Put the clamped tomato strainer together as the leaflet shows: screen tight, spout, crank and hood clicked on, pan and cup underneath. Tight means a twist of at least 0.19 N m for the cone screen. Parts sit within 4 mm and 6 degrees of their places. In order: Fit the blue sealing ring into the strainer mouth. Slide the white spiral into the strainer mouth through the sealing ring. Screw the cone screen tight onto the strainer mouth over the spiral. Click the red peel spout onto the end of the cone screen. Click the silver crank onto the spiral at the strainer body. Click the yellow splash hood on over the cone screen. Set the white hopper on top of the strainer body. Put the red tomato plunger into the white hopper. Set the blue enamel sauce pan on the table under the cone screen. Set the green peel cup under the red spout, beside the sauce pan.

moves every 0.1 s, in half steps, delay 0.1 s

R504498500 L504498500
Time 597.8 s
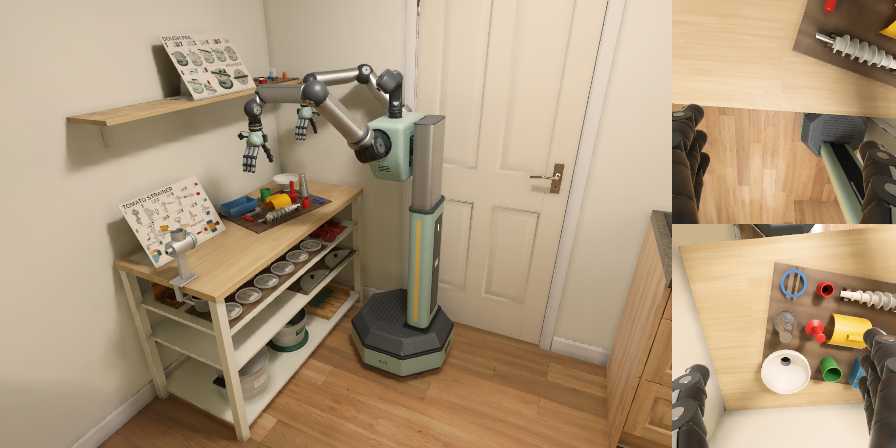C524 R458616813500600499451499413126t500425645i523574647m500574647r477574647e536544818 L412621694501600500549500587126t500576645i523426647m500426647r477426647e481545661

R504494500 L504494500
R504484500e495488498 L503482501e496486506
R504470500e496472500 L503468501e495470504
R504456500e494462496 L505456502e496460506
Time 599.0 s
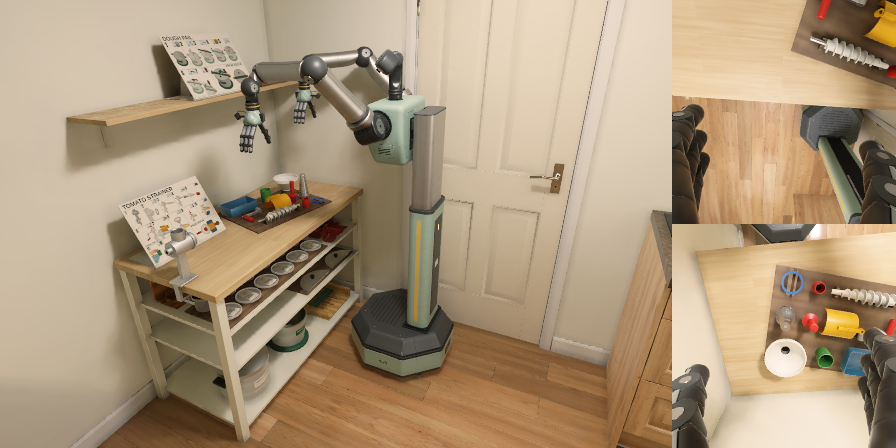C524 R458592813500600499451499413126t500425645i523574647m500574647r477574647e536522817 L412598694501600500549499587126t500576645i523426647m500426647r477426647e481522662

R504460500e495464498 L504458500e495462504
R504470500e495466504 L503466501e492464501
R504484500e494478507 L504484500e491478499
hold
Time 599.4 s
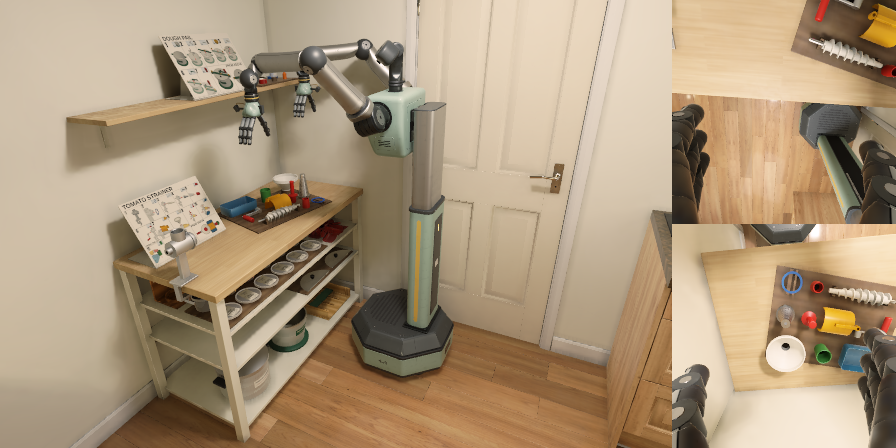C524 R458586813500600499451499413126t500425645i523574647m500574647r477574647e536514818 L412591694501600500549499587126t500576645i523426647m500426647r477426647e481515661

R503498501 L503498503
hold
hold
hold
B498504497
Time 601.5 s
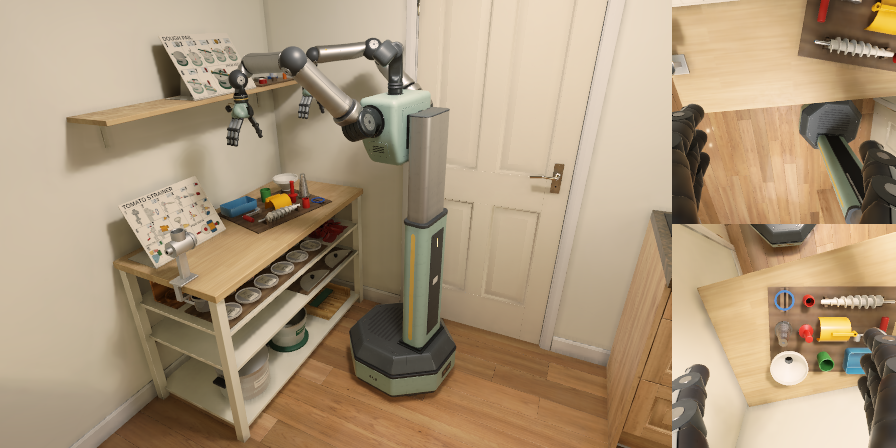C524 R467586797500600500437500422126t500425645i523574647m500574647r477574647e544514790 L402591688501600500563499578126t500576645i523426647m500426647r477426647e464515644

hold
hold
R506516498500496500500t500502500i500498500m500498500r500498500
R502536495500492500500t500506500i500494500m500494500r500494500
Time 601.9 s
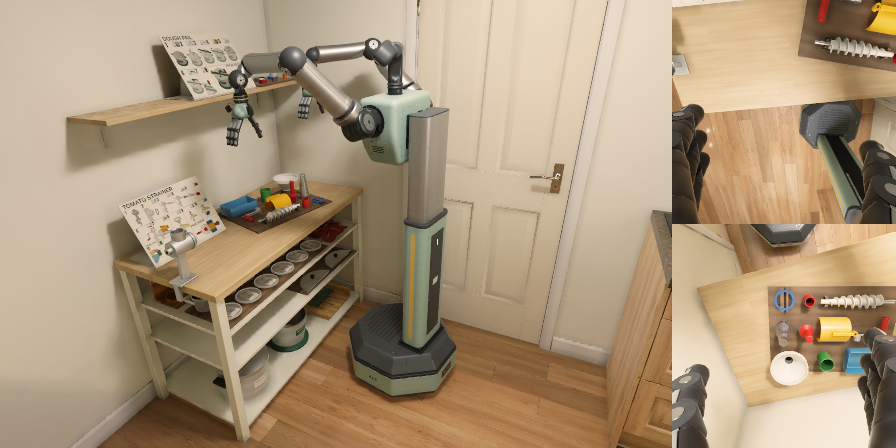C524 R467587799500600499437499422126t500425645i523574647m500574647r477574647e545515791 L402591689501600500563500578126t500576645i523426647m500426647r477426647e464515645

R501562497500488500500t500509500i500491500m500491500r500491500
R503584501500484500500t500510500i500490500m500490500r500490500
R503598503500480500500t500510500i500490500m500490500r500490500
R504608505501480502500t500508499i500490499m500490499r500490499
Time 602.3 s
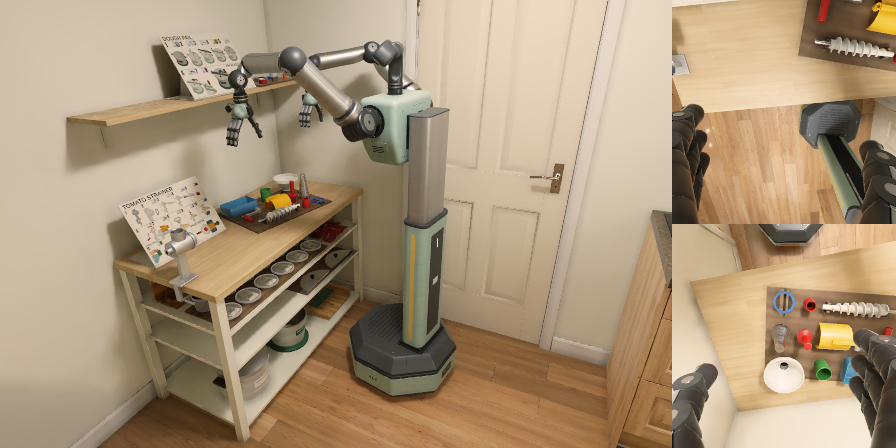C524 R466602798500600500446500416110t500435646i523562647m500562647r477562647e543522800 L402591689501600500563499578126t500576645i523426647m500426647r477426647e464515644

R504610500501478502500t500506499i500496499m500496499r500496499e482546532
R506610498500478500500t500505500i500496500m500496500r500496500e477546524
R503610497500478500500t500506502i500494501m500494501r500494501e474552521
R502608499499478503500t500497500i500498500m500498500r500498500e473554519
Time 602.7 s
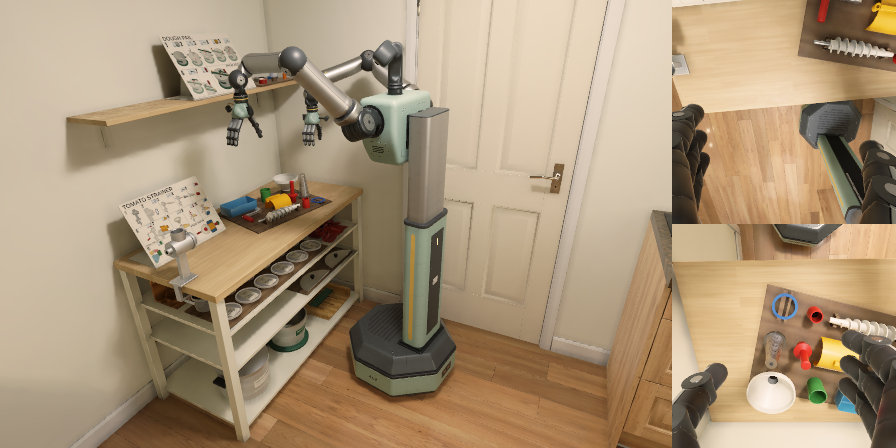C524 R466627798501600500461500408095t500442645i523555647m500555647r477555647e538532806 L402591689501600500563500578126t500576645i523426647m500426647r477426647e464515644

R503610501499478503500t500499499e473568523
R503608503501478502500t500501499i500500499m500500499r500500499e471578524
R505610502500478500500i500501500m500501500r500501500e471584520
R503610501500478500500e473582513
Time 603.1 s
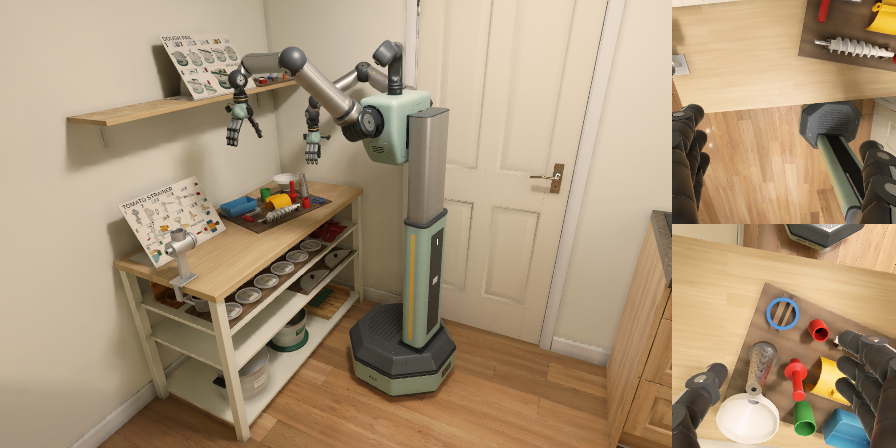C524 R466651798500600500477500403092t500442645i523553646m500553646r477553646e533548811 L402591689501600500563499578126t500576645i523426647m500426647r477426647e464515644

R502610499501478502500e474590510 L504498499
R502604499501478502500e479590508
R504598499501480502500e485588506
R502584499501484502500e487574499
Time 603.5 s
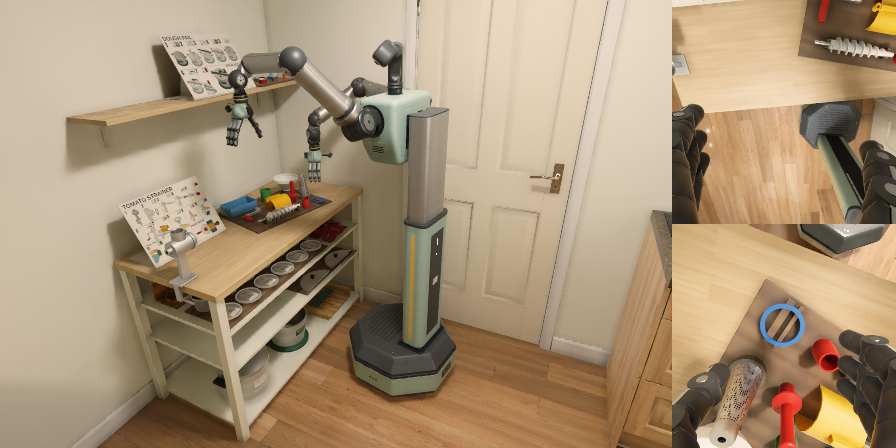C524 R465676799500600500494500400092t500444645i523554647m500554647r477554647e528567813 L402591689501600500563499578126t500576645i523426647m500426647r477426647e464515644

R503562501501488502500
R504538500501492502500
R504516499e497520499
Re500514500
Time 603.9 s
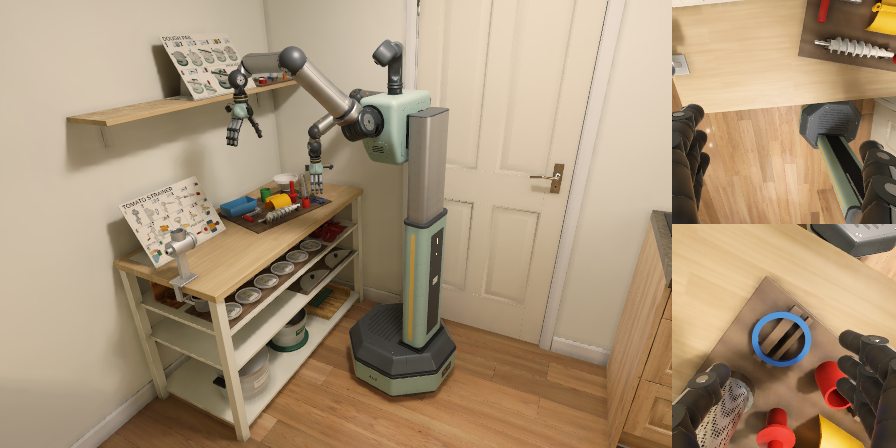C524 R465688799500600500502500400092t500444645i523554647m500554647r477554647e527575812 L402591689501600500563499578126t500576645i523426647m500426647r477426647e464514644

R503498501500500500500
hold
hold
hold
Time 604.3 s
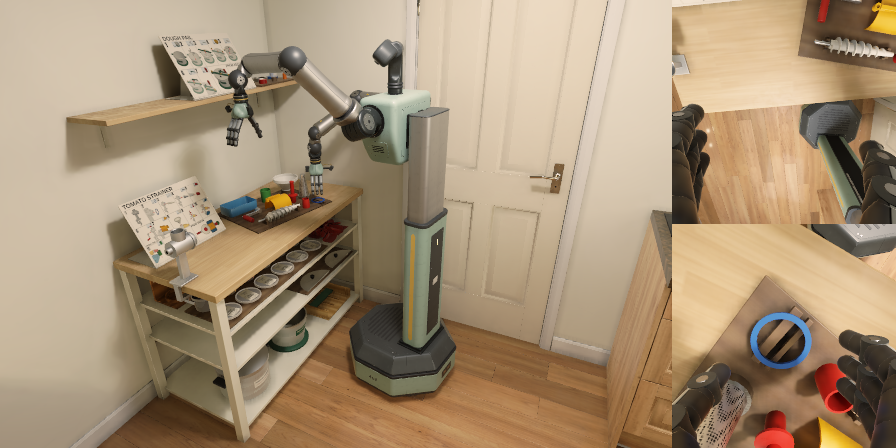C524 R465689799500600500502500400092t500444645i523554647m500554647r477554647e527575812 L402591689501600500563499578126t500576645i523426647m500426647r477426647e464514644

hold
R504496500
R506496500
hold
hold
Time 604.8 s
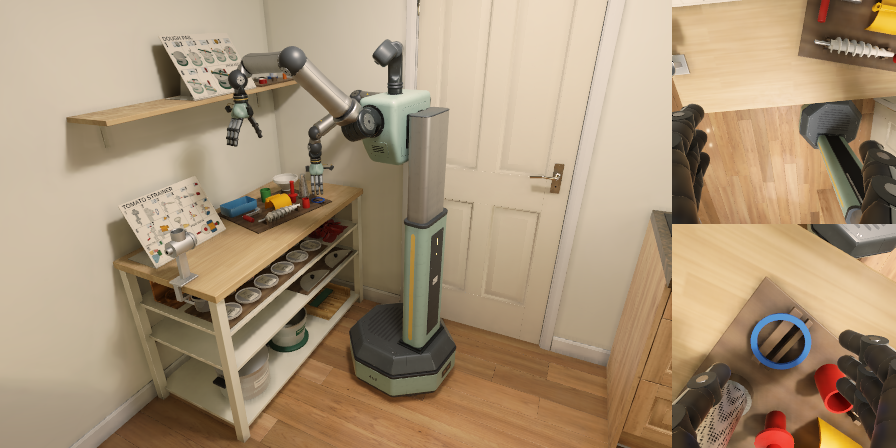C524 R466688799500600500502500400092t500444645i523554647m500554647r477554647e527575813 L402591689501600500563499578126t500576645i523426647m500426647r477426647e464514644

hold
R501514502
R497532503
R499552503e489554487
R501562502e492560486
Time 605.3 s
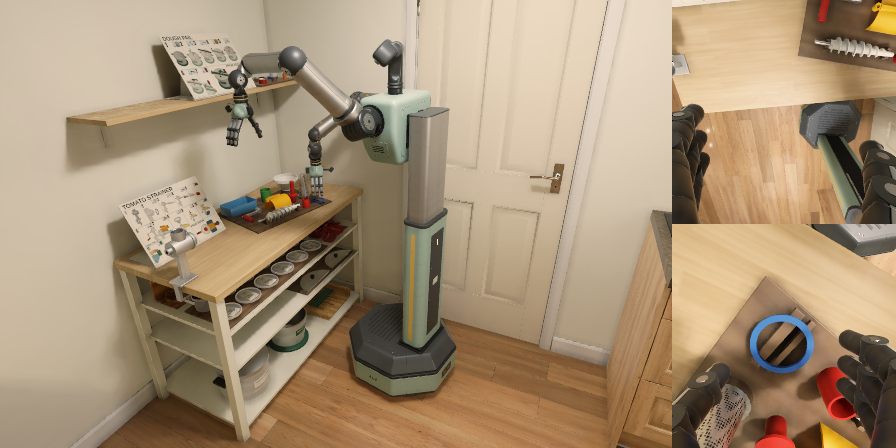C524 R465693799500600500502500400092t500444645i523554647m500554647r477554647e526581811 L402591689501600500563499578126t500576645i523426647m500426647r477426647e464515644

R504554500e495550487
R503534501
R504516499
hold
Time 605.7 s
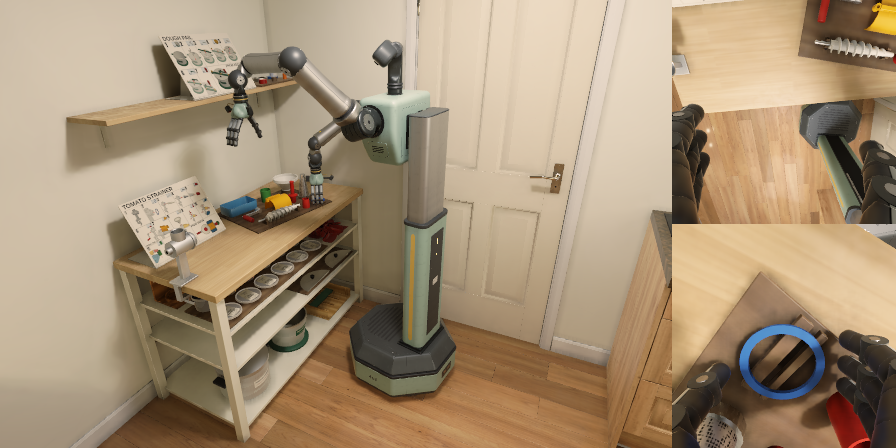C524 R465704799500600500501500400092t500444645i523554647m500554647r477554647e525588809 L402591689501600500563500578126t500576645i523426647m500426647r477426647e464515644

hold
R503498501
Rt500502500i500498500m500498500r500498500
Rt500506500i500495500m500495500r500495500
Rt500509500i500492500m500492500r500492500
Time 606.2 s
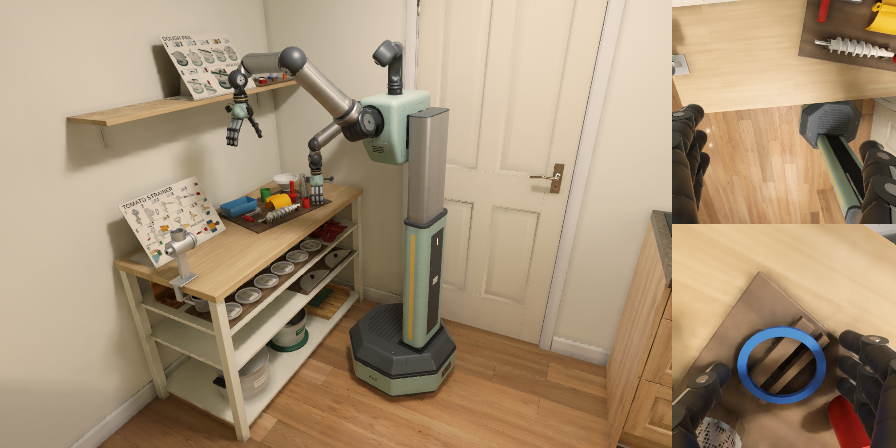C524 R465704799500600500501500400091t500444645i523553647m500553647r477553647e526588809 L402591689501600500563499578126t500576645i523426647m500426647r477426647e464515644

Rt500511500i500490500m500490500r500490500
Ri500489500m500489500r500489500
Rt500506500i500488500m500488500r500488500
Rt500495500i500499500m500499500r500501500
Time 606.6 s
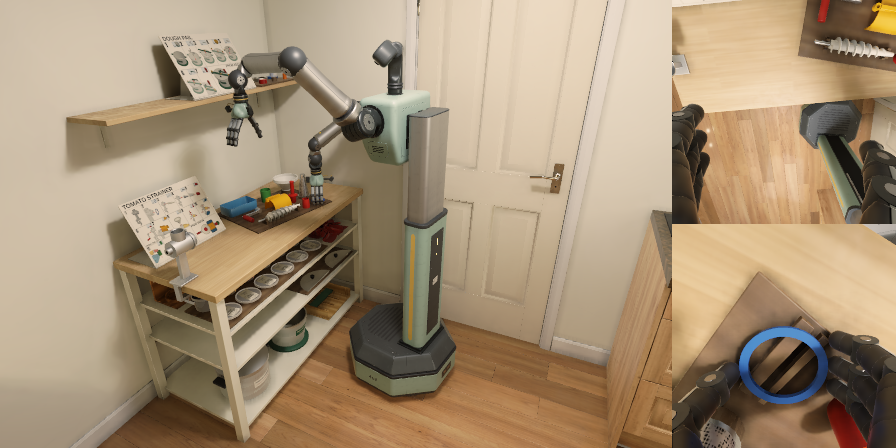C524 R465704799500600500501500400073t500453645i523544647m500544647r477541647e525588809 L402591689501600500563499578126t500576645i523426647m500426647r477426647e464515644

Rt500501500i500499500m500499500r500501500
Rt500506500i500498500m500498500r500501500
Rt500510500i500496500m500497500r500497500
Rt500510499i500491499m500493499r500494499
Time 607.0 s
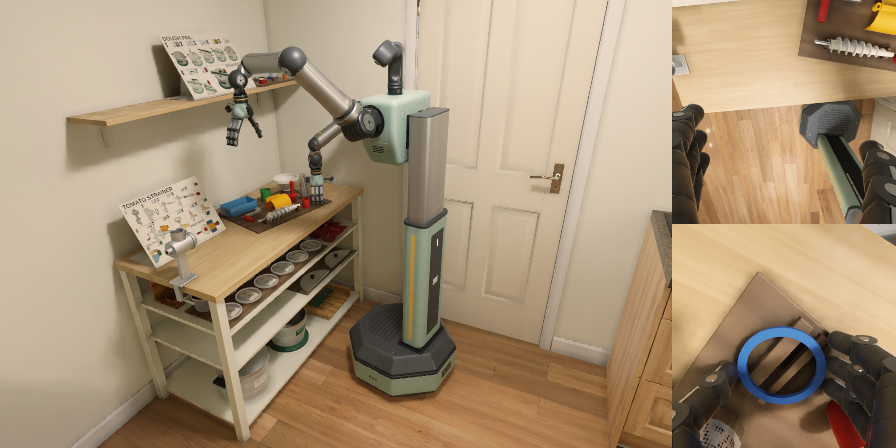C524 R465704799500600500501500400073t500453645i523545647m500543647r477540647e525588809 L402591689501600500563499578126t500576645i523426647m500426647r477426647e464515644

Rt500510499i500490499m500490499r500494499
Ri500490499m500488499
Ri500491500
Ri500492500
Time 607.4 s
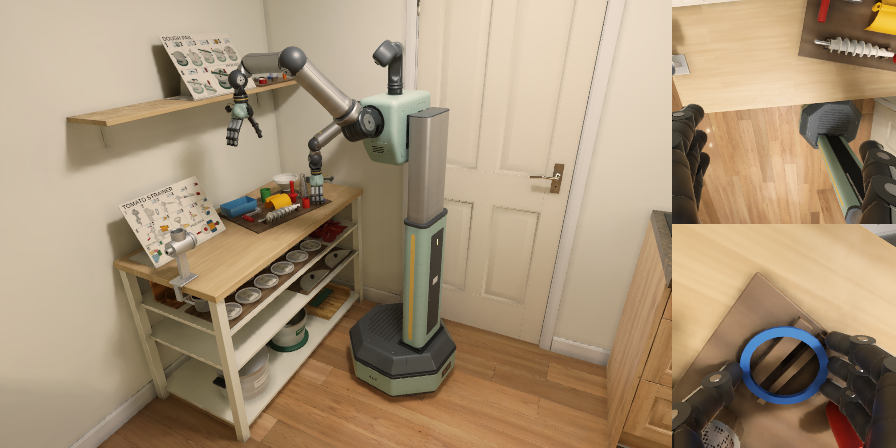C524 R465704799500600500501500400071t500455645i523542646m500544647r477538646e525588809 L402591689501600500563499578126t500576645i523426647m500426647r477426647e464515644

R501496504i500493500
R501478504
R503456503
R504430500
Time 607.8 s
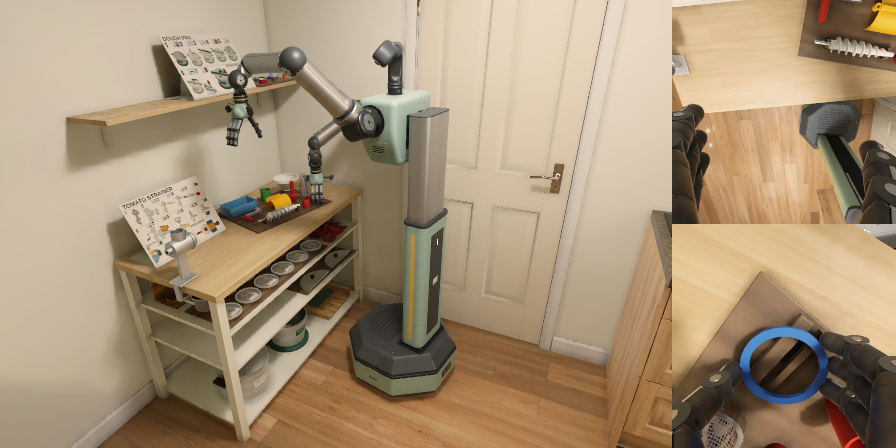C524 R465699799500600500501500400071t500455645i523537646m500544647r477538646e526585811 L402591689501600500563499578126t500576645i523426647m500426647r477426647e464515644

R504412499
R504424499
R504448499
R502474499
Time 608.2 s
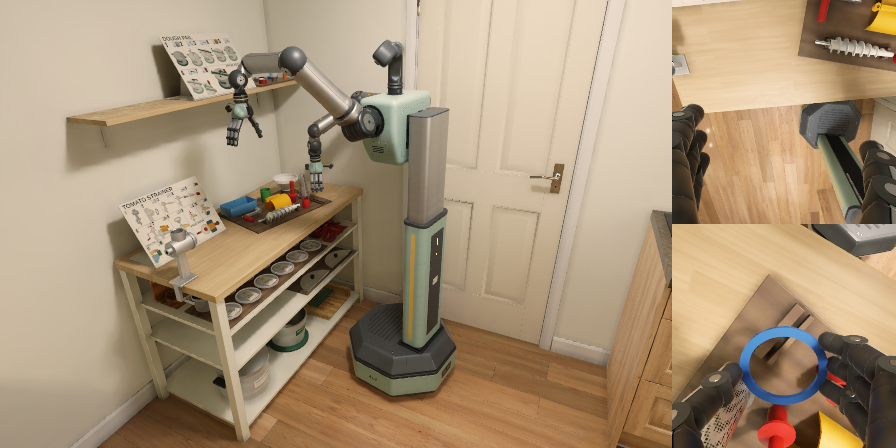C524 R465684799500600500502500400071t500455645i523537646m500543647r477538646e529575814 L402591689501600500563499578126t500576645i523426647m500426647r477426647e464515644

hold
hold
hold
B500501501
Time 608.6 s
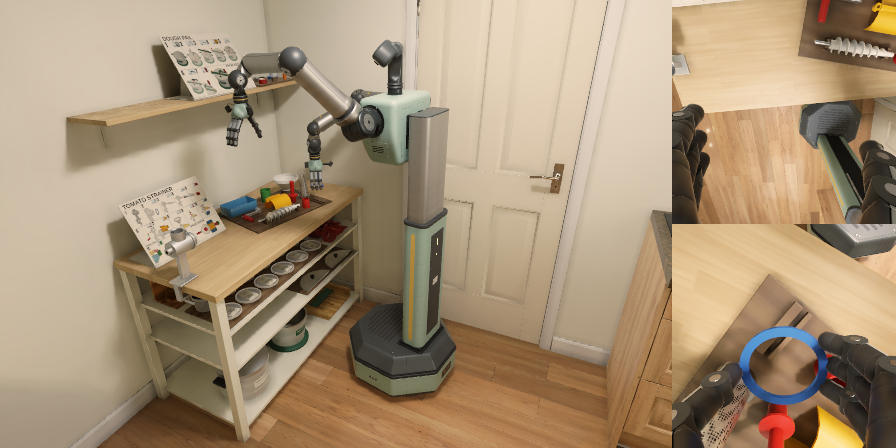C524 R465683799500600500502500400071t500455645i523537646m500543647r477538646e529575814 L402591689501600500563499578126t500576645i523426647m500426647r477426647e464515644

B502505505
B506514513
R499498498 B510524523
B514534533
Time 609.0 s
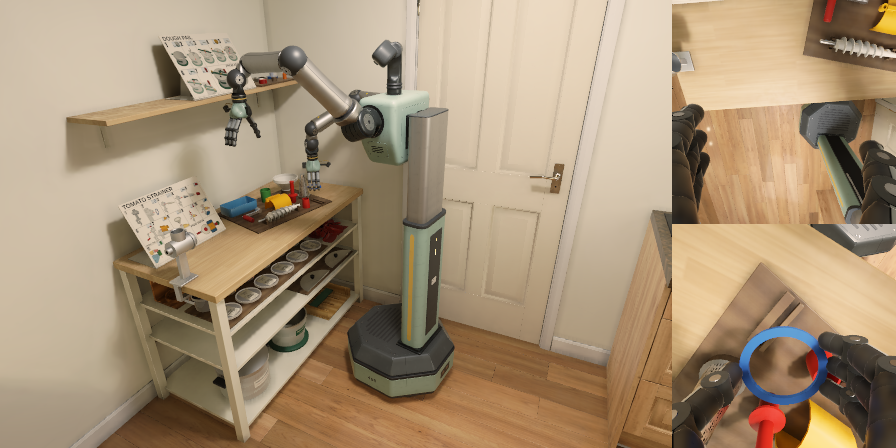C524 R457683793499600500506500400071t500455645i523537646m500543647r477537646e519575809 L399590680500600500560500580126t500576645i523426647m500426647r477426647e461515637

B517542541
B520550547
B522555552
B523559556
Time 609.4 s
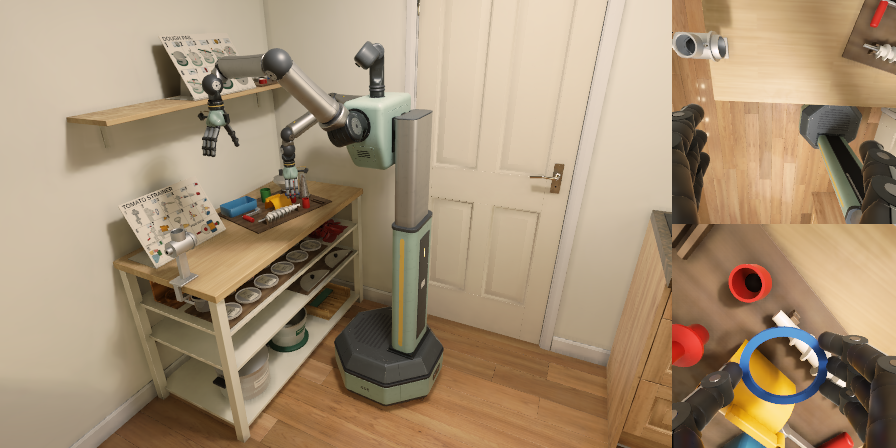C524 R424683763500600500520500402071t500455645i523537646m500543647r477537646e484575789 L382591643501600500548500588126t500576645i523426647m500426647r477426647e452515610

B522559558
B522560558
B522558555
B522555553
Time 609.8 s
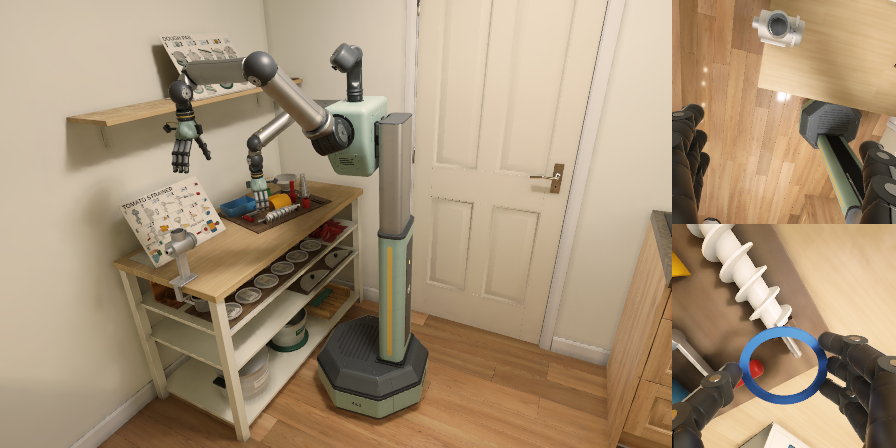C524 R392683721500600500536500407071t500455645i523537646m500543647r477537646e447574758 L372592596501600501532499595126t500576645i523426647m500426647r477426647e446515576

B520550549
B516542541
B514534533
B510525524
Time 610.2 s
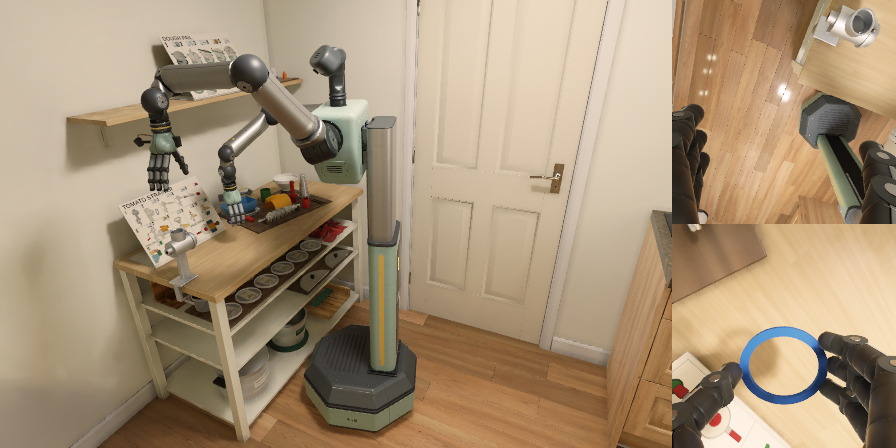C524 R373683687500600500548500412071t500455645i523537646m500543647r477537646e422574731 L369592560501600501519499598126t500576645i523426647m500426647r477426647e446515550

B506515515
hold
hold
hold
